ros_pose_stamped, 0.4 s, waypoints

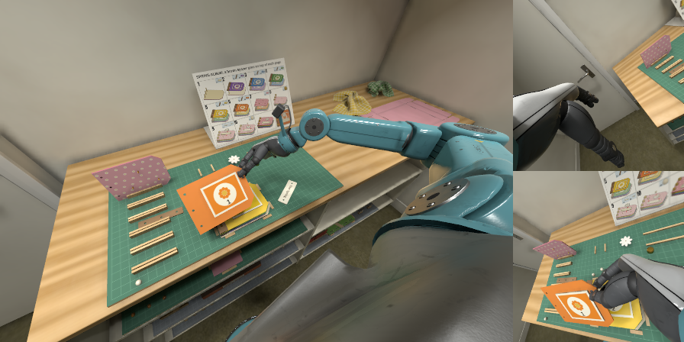R 434 -216 155, -9 92 -39, 80 -17 -58, 0, tips 14 41 124, 20 52 125, 1 51 125. L 361 417 363, 0 0 -100, -100 0 0, 96, tips 15 12 123, 21 -106 124, 4 -106 125. Base. Head -37 47. Camera 140 -48 522, 54 -41 -73, -60 -80 0
right_pose: {position: {x: 0.4342, y: -0.2159, z: 0.1548}, orientation: {x: -0.733, y: -0.395, z: -0.215, w: 0.510}}
right_gripper: {position: 0.0000}
right_thumb: {thumb_x: 0.0143, thumb_y: 0.0412, thumb_z: 0.1237}
right_index: {index_x: 0.0203, index_y: 0.0520, index_z: 0.1250}
right_middle: {middle_x: 0.0014, middle_y: 0.0508, middle_z: 0.1253}
left_pose: {position: {x: 0.3607, y: 0.4169, z: 0.3628}, orientation: {x: 0.707, y: -0.707, z: 0.000, w: 0.000}}
left_gripper: {position: 0.0960}
left_thumb: {thumb_x: 0.0151, thumb_y: 0.0120, thumb_z: 0.1231}
left_index: {index_x: 0.0212, index_y: -0.1057, index_z: 0.1242}
left_middle: {middle_x: 0.0041, middle_y: -0.1062, middle_z: 0.1253}
base: {forward: 0.0000, left: 0.0000, turn_left: 0.000}
head: {pan: -0.644, tilt: 0.821}

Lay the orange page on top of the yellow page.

right_pose: {position: {x: 0.4363, y: -0.2405, z: 0.1314}, orientation: {x: -0.757, y: -0.260, z: -0.063, w: 0.596}}
right_thumb: {thumb_x: 0.0193, thumb_y: 0.0742, thumb_z: 0.1057}
right_index: {index_x: 0.0193, index_y: 0.0301, index_z: 0.1130}
right_middle: {middle_x: 0.0054, middle_y: 0.0378, middle_z: 0.1183}
base: {forward: 0.0001, left: 0.0001, turn_left: 0.000}
